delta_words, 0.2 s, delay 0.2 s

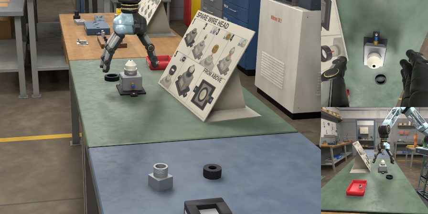R -99 457 1798, 0 100 0, -97 0 -26, 147, tips 0 -88 178, 30 91 178, 0 82 181, -30 91 178. Camera 1436, 0 32 95, 100 -1 0

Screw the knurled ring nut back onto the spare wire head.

R left 1 up 17 away 2 open 1t500502498i500492500m500500497r500492500
